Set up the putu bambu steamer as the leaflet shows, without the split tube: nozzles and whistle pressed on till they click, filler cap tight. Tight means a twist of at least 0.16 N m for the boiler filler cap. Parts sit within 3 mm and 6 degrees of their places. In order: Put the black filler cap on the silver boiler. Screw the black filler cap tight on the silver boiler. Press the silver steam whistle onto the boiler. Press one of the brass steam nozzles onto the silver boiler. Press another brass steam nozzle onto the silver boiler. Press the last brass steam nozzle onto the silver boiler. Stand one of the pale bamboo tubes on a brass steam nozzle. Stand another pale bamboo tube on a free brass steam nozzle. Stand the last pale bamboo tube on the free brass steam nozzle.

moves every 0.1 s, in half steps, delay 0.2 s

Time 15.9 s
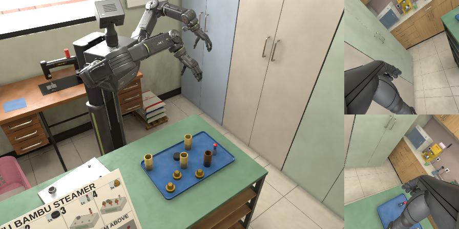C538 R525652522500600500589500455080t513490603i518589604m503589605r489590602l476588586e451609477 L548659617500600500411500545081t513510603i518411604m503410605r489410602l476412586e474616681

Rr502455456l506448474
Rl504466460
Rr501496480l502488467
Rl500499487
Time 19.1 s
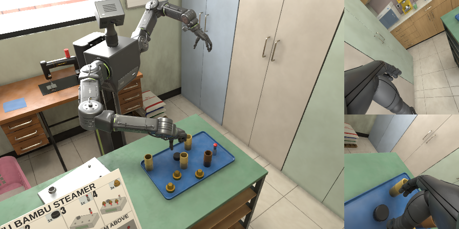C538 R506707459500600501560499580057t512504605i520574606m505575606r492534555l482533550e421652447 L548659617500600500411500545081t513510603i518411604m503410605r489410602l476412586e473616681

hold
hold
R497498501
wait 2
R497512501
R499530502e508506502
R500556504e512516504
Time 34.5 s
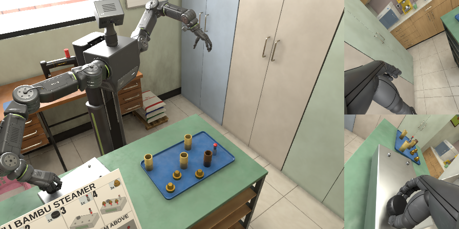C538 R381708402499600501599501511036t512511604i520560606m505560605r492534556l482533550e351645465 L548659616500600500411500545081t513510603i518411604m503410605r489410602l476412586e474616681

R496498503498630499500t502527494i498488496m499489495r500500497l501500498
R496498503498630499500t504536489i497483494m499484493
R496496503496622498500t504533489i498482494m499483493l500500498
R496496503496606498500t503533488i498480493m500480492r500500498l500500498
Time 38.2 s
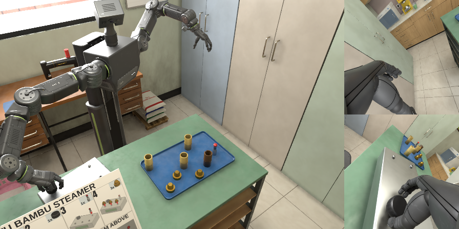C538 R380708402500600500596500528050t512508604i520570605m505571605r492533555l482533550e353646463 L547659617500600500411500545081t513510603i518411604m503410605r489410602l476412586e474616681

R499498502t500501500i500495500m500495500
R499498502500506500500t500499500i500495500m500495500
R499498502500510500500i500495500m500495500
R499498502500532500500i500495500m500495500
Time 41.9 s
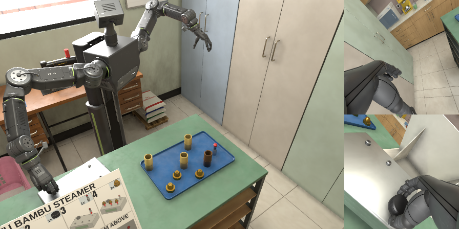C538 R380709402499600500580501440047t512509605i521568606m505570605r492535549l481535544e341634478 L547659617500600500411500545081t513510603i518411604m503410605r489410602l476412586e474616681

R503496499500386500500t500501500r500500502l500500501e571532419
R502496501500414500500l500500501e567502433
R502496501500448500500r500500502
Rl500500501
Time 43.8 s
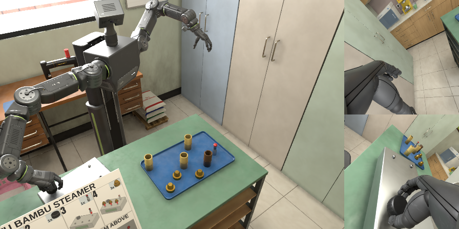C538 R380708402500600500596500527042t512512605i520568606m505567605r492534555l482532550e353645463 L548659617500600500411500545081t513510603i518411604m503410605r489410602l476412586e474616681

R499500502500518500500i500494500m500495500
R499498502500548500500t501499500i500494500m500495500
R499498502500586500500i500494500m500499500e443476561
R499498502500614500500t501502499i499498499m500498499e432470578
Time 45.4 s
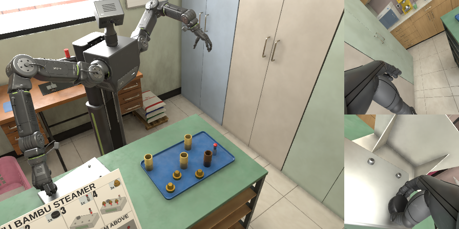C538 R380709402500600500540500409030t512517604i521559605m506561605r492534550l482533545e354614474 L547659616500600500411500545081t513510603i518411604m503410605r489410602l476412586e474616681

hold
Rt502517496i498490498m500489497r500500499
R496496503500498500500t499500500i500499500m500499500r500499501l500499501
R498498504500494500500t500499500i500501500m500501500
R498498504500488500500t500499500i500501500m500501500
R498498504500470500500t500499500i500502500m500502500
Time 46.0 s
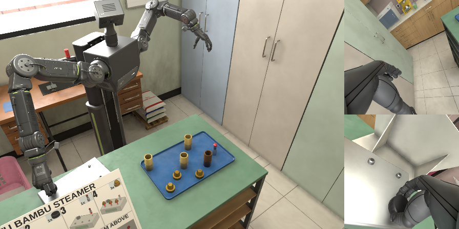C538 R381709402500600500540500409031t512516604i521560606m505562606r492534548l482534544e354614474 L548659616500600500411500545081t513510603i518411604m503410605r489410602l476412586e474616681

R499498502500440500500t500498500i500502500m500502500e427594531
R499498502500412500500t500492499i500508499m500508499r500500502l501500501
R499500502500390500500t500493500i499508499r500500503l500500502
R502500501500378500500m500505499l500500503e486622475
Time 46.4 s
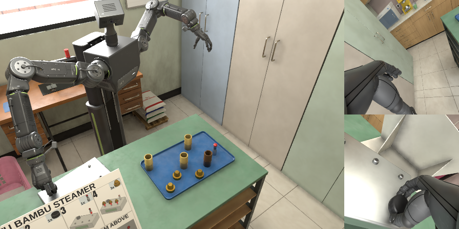C538 R380709402499600500553501415037t513514604i521563606m505565606r492533549l482533545e347621477 L548659617500600500411500545081t513510603i518411604m503410605r489410602l476412586e474616681

R503500499501372498500r500501504l500500502
R504498500501372498500
R503496499499380497500t500501500l500500501
R502496501500398500500t500501500r500500502l500500501e571516426
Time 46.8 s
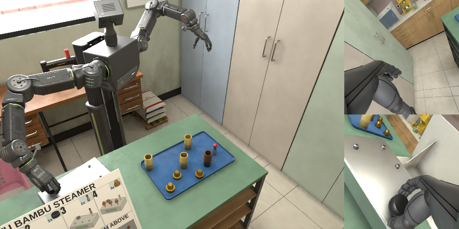C538 R380709402499600500589501455050t512507604i520570605m505571605r492533552l482533547e342641476 L547659617500600500411500545081t513510603i518411604m503410605r489410602l476412586e474616681

R502496501500432500500l500500502
R501498503
hold
hold
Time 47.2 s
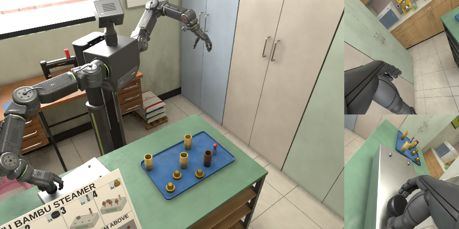C538 R380709402500600500597500522050t512508604i520571605m505571605r492534555l482533549e351647465 L548659617500600500411500545081t513510603i518411604m503410605r489410602l476412586e474616681

hold
R499498502500500500500t500501500i500498500
Rt500505500i500494500m501495500
R500498500500502500500
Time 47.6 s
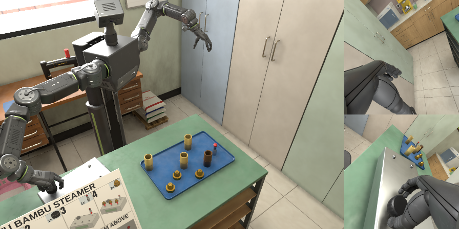C538 R380709402500600500596500527050t512508604i520571605m505571605r492534556l482533550e353646464 L547659617500600500411500545081t513510603i518411604m503410605r489410602l476412586e474615681

R500498500500504500500t500505500i500495500
R499500502500506500500t500504500i500495500m500495500
R499500502500508500500t500504500i500495500
R499498502500518500500t500499500m500495500
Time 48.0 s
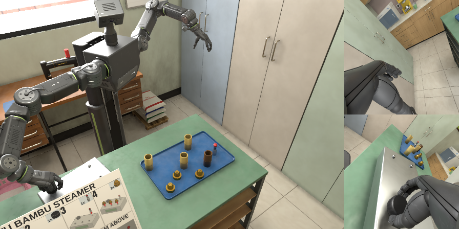C538 R380709402500600500596500526040t513512604i520565605m506566605r492534556l482533550e353646463 L548659617500600500411500545081t513510603i518411604m503410605r489410602l476412586e474615681

R499498502500550500500i500496500m500496500e467478535
R499498502500586500500i500501500m500496500e445474557
R498498504500612500500m500496500
R498498504498626499500t501513498i499495499m499495498r500500499l500500499
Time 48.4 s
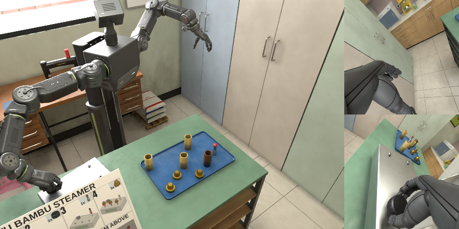C538 R380709402499600500599501511036t512512604i521561605m506561605r492534556l482533550e351646465 L548659616500600500411500545081t513510603i518411604m503410605r489410602l476412586e474616681

R496498503498630499500t502527494i498487498m499489496r500500497l501500498
R498496504498630499500t504536488i498482495m499484493
R499496502496622498500m499483493l501501498
R499496502496606498500t503533488i498481494m499480492r500500498l501500498
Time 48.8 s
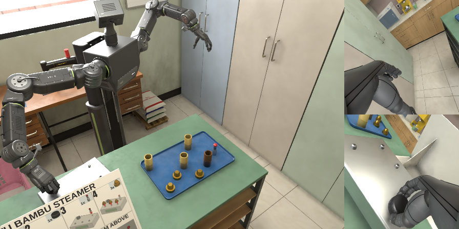C538 R380709402498600501584502446032t512516604i520560605m505561605r492534554l482533549e342637476 L547659617500600500411500545081t513510603i518411604m503410605r489410602l476412586e474616681

R499496502496572498500r499500498
Rr499500498l500500498
Rm500481493r500500498l500500498
Rt503530490i497484496m501483494r500500498
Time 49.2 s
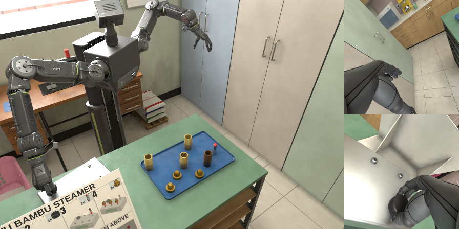C538 R380709402499600500543501410030t512517604i521559605m504561605r492534552l483533546e351617475 L548659617500600500411500545081t513510603i518411604m503410605r489410602l476412586e474616681

Rt503523493i498487496m501486495r500500498l500500498
Rt503527492i497485496m500484494r500500498
Rt501514497i499492498m499491497r500500499
R498498504500498500500t500501500i500499500m499500500r500500501l500500501
R498498504500494500500t500499500i500501500m500501500
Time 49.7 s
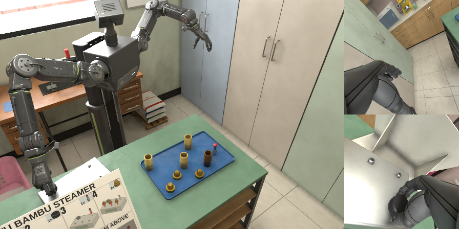C538 R380709402500600500540500409031t512516604i520559605m505561605r492533549l482533544e354614474 L548659617500600500411500545081t513510603i518411604m503410605r489410602l476412586e474616681

R498498504500488500500t500499500i500502500m500501500
R498498504500470500500t500499500i500502500m500502500
R499498502500440500500t500498500i500502500m500502500e423598533
R499498502500412500500t500492500i500508500m500508500r500500502l500500501
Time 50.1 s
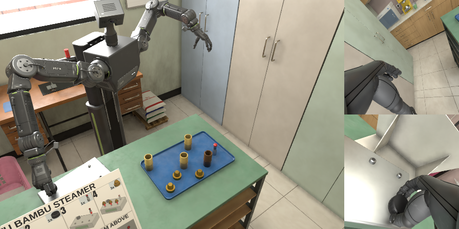C538 R380709402499600500544500410036t512514605i521562606m505563606r492533550l482533545e353615475 L548659617500600500411500545081t513510603i518411604m503410605r489410602l476412586e474616681

R500500500501390498500i499509500m500509500l500500503e450636506
R502500501501378498500t501495500i499506500m500506500
R503500499501372498500m500501500r500500502l501499502
R504498500500372500500t500501500l500500501
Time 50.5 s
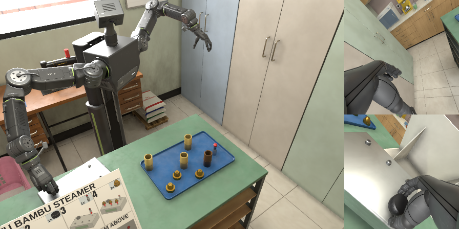C538 R380709402499600500580501440050t512508605i520570606m505571606r492533552l482533547e341633479 L547659617500600500411500545081t513510603i518411604m503410605r489410602l476412586e474616681

R504496500500380500500t500501500r500500502l500500501
R502496501500398500500r500500502l500500501e571516424
R502496501500432500500l500500502
R501498503500464500500
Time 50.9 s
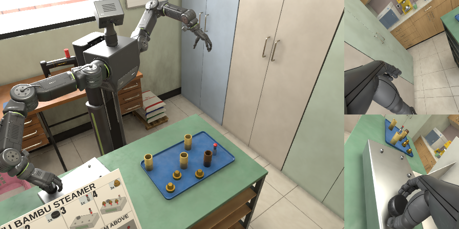C538 R380709402499600500600501506050t513508605i520571606m505571606r492533554l482533548e346646470 L547659617500600500411500545081t513510603i518411604m503410605r489410602l476412586e474616681

Rr500501501
hold
hold
Rm500499500
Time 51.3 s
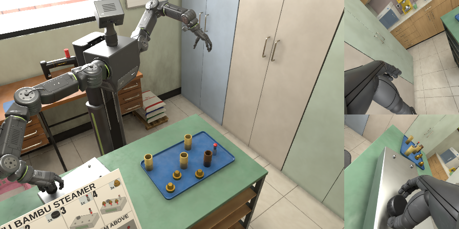C538 R380709402500600500596500528050t513508605i520571606m505571606r492534555l482533550e353646464 L548659617500600500411500545081t513510603i518411604m503410605r489410602l476412586e474616681

R500498500500502500500t500505500i500496500m500495500
R500498500500504500500
R499498502500506500500i500496500m500494500
R499498502500506500500t500504500i500495500m500494500
R499498502500508500500t500504500i500495500m500494500
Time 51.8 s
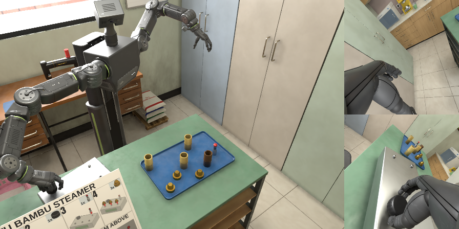C538 R380709402500600500596500527044t513511605i520568606m505568606r492534555l482533550e353646463 L548659617500600500411500545081t513510603i518411604m503410605r489410602l476412586e474616681

R499498502500516500500t500499500i500495500m501494500
R499500502500548500500i500494500m501494500
R498500504500586500500i500494500m500498500
R498500504500614500500i500494500m500499499
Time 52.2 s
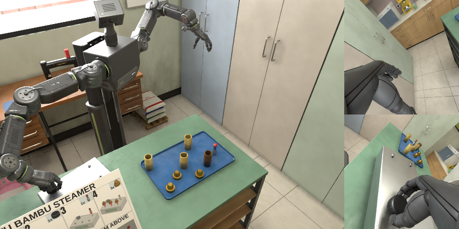C538 R380709402500600500597500524037t512513605i520564606m505562606r492534555l482533550e352646464 L547659617500600500411500545081t513510603i518411604m503410605r489410602l476412586e474616681

R496498503500626500500t501508499i500496499m499494498
R496496503498630499500t502521496i499490497m499487496r500500498l500500498
R496496500496630498500t503533490i498484494m499481492l501500498
R496496503496622498500t503534489i497482494m499479491r500500497
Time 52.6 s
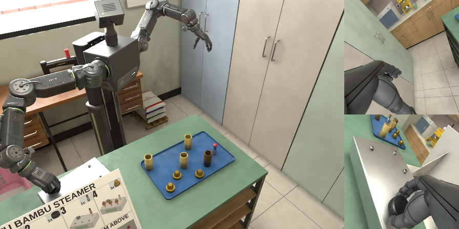C538 R381709402498600501598502479036t512511605i520559606m506561606r492534555l482533550e344640474 L548659617500600500411500545081t513510603i518411604m503410605r489410602l476412586e474616681

R496496503496606498500t502532489l501501498
R496496503497572496500r500500498
Rr500500498l500500498
Rr500500498l500500498
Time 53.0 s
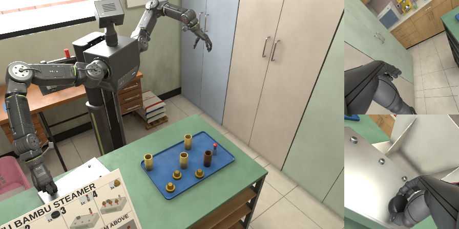C538 R381709402499600501555501417030t513516604i520558605m504560606r492534553l483533548e348621477 L548659617500600500411500545081t513510603i518411604m503410605r489410602l476412586e474616681

R496496504500504500500
Rt501531489r500500498l500500498
hold
Rr499500498l500501498
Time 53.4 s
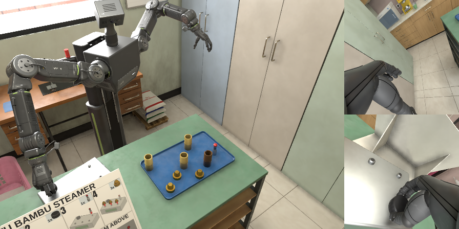C538 R381709402500600500541500409030t513517604i520559605m504560606r492534551l482533546e354614474 L548659616500600500411500545081t513510603i518411604m503410605r489410602l476412586e474616681

hold
R498498504
Rt501531489r500501499l500501499
hold
hold
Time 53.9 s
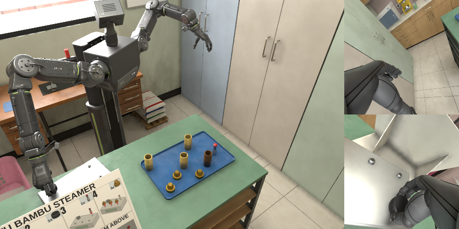C538 R381709402500600500541500409030t513517604i520559605m504560606r491534548l482534543e354614474 L548659616500600500411500545081t513510603i518411604m503410605r489410602l476412586e474616681

R496496503500498500500t500519495i499489497m501486495
R494496504500496500500t500503500i500498500m500497500
R494496504500492500500t500499500i500501500m500501500r500499500
R496498504500482500500t500499500i500502500m499502500
R496498503500456500500t499498499m500502499e437570527
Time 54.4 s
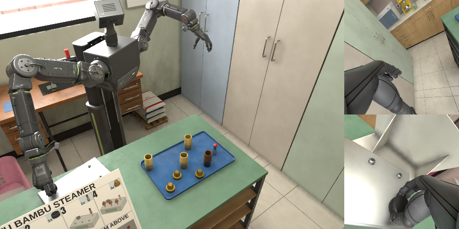C538 R381709402500600500541500409031t513516604i520559605m504561606r492535548l482535543e354614474 L548659616500600500411500545081t513510603i518411604m503410605r489410602l476412586e474616681

R499498502500426500500i499501500
R499498502500400500500t500494500i499506499m500506499r500500503l500499501
R501500503500384500500t500493500i499510499m501508499l500498505e466630492
R502500501499374497500m501506500r500500506l500499504
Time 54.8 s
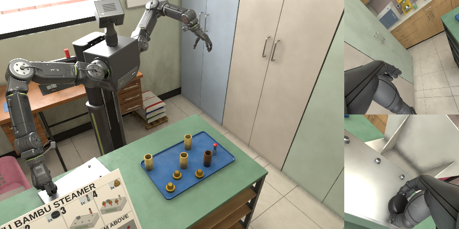C538 R380709402499600500558501418036t513514604i520563606m504564606r492534548l482535543e346623478 L548659617500600500411500545081t513510603i518411604m503410605r489410602l476412586e474616681

R503498499499370497500t500498500i501504500
R503496499499374497500l500500501
R502496501500386500500m501500500r500500502l500500501e570530423
R502496501500414500500i500499500r500500502e564508434
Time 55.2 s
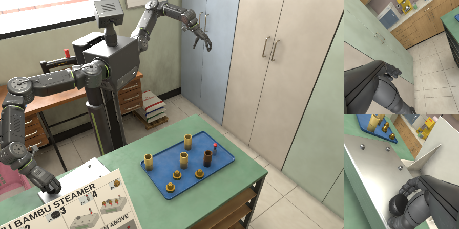C538 R380709402499600500596501472051t513508604i519572605m505571606r492534553l482534547e343643475 L547659617500600500411500545081t513510603i518411604m503410605r489410602l476412586e474616681

R502498501502450501500l500500501
Rl500500501
Rl501499502
R499498502499498502500
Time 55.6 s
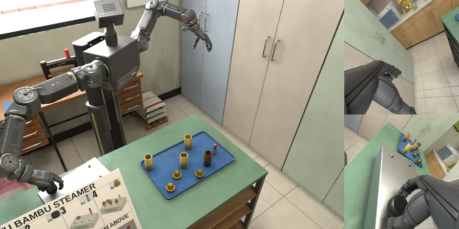C538 R380709402500600500597500525050t513508604i520571605m505571606r492534555l481533548e352647464 L548659616500600500411500545081t513510603i518411604m503410605r489410602l476412586e474616681

hold
R499498502
Rt500504500i500496500m500496499
R499498502500502500500t500506500i500494500m500495499
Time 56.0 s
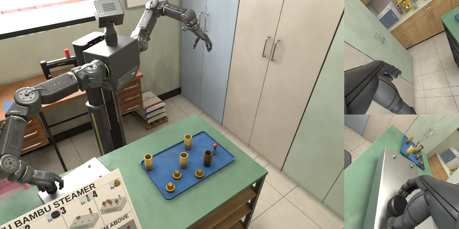C538 R380709402500600500596500528050t513508604i520571605m506571606r492534556l482533550e353646463 L547659617500600500411500545081t513510603i518411604m503410605r489410602l476412586e474616681

R499498502500504500500m500495500
R499498502500506500500t500505500i500495500m500495500
R499500502500506500500t500499500i500495500m500496500
R501500503500508500500m500495500
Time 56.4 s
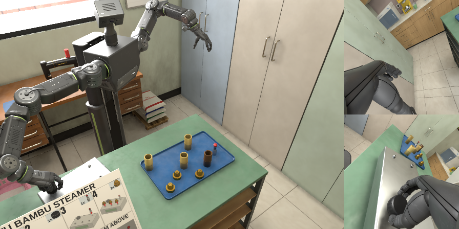C538 R380709402499600500596501527040t513512604i520565605m505566605r492534556l482532550e353646463 L547659617500600500411500545081t513510603i518411604m503410605r489410602l476412586e474616681

R501498503500518500500i500496500m500495500
R499498502500552500500i500496500
R497498501500588500500i500496500m500495500
R496498503500616500500t500502500i499500500m500499500
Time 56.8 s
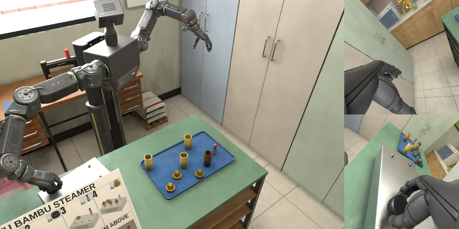C538 R380709402499600500598501520036t513511604i520560605m506561605r492534556l482533550e352646464 L548659617500600500411500545081t513510603i518411604m503410605r489410602l476412586e474616681

R496498503498628499500t501516498i499494499m499493498r500500498l500501499
R496498503498632499500t502529493i498488497m499487495l500500498
R497498501497630496500t503534489i498483495m499482493r500500497
R497496501497620496500i498483494m499481492l501500498
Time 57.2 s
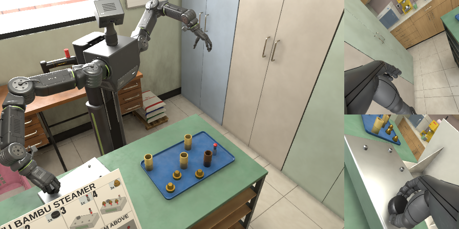C538 R380709402498600501592502460033t513515604i520560605m505561606r492534555l482533549e343640474 L548659617500600500411500545081t513510603i518411604m503410605r489410602l476412586e474616681

R496496503496602498500t503533489i498480494m499479492r500500498l501501498
R498498504498568499500r500500498
R498498504498536499500t502532488i497481494r500500498l500500498
Rr500500498l500500498
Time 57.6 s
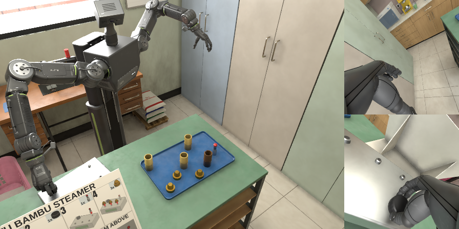C538 R380709402499600500549501413030t514517604i521559605m504561606r492534552l483533547e347621477 L548659617500600500411500545081t513510603i518411604m503410605r489410602l476412586e474616681

hold
Rt501533488r500500498l500500498
R499498502
hold
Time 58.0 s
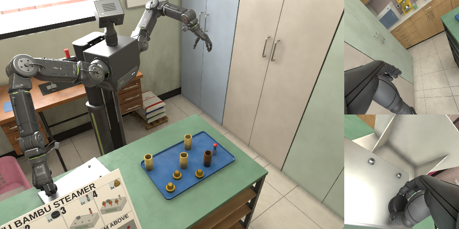C538 R381709402500600500540500408030t514517604i520559605m503561606r492534550l482533545e354614474 L548659616500600500411500545081t513510603i518411604m503410605r489410602l476412586e474616681

Rr500501499l500501499
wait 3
Rt501533488r499501499l500501500
hold
hold
R496498503500498500500t500522494i499488497m501486495
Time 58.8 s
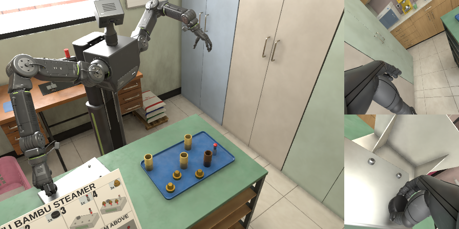C538 R381709402500600500540500408030t513517604i520559605m503560606r491535548l482535543e354614474 L548659617500600500411500545081t513510603i518411604m503410605r489410602l476412586e474616681

R496498503500496500500t500505499i500497499m501497499
R496498503500490500500t500499500i500501500m500501500
R496498503500482500500t500499500i500501500m499501500
R498498504500456500500t499498500i499501500m499501500e437570527
R498498504500430500500t499498500i500501500m500502500
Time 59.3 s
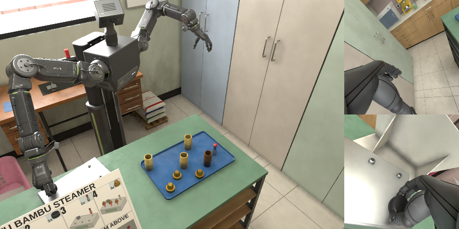C538 R381709402500600500542500409033t514515604i520560605m504562606r491535547l482535543e353615474 L548659617500600500411500545081t513510603i518411604m503410605r489410602l476412586e474616681

R499500502500404500500t499494500i500506500m500506500r500500501l500499502
R501500503500386500500t499493500i500510499m501509499e465630494
R502500501501376498500i500510499m502506499r500499505l501498505
R504498500501370498500t500498500i500504500r500500504l500499503
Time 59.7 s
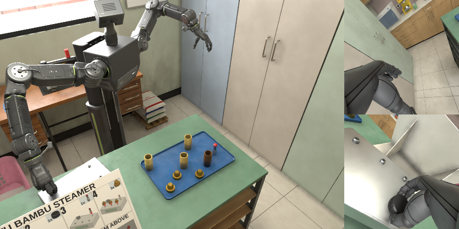C538 R380709402499600500568501427039t513513604i520564606m503565606r491535548l482535543e343629479 L548659617500600500411500545081t513510603i518411604m503410605r489410602l476412586e474616681

R504496500501374498500r500499503l500500503
R503496499500384500500r500500502l500500502e570534423
R502496501500410500500i500499500e567508433
R502498501500446500500i500499500r500500502
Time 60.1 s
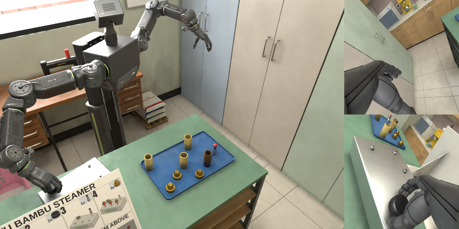C538 R380709402499600500599501488051t513508604i520572605m505571605r491535552l482533547e345645472 L547659617500600500411500545081t513510603i518411604m503410605r489410602l476412586e474616681

R501498503l500500501
R499498502
Rr500500501
Rl501500501
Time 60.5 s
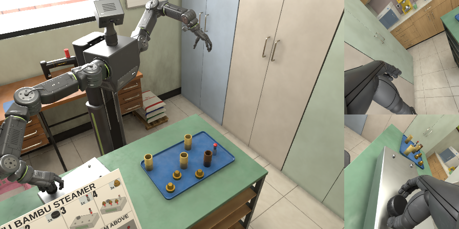C538 R380709402500600500596500527050t513508604i520571605m505571605r491534554l482533549e353646463 L548659616500600500411500545081t513510603i518411604m503410605r489410602l476412586e474616681

Rt500503500i500497500m500497500r500499501
Rt500505500i500495500m500495500
R499498502500504500500
Rt500505500i500495500m500495500
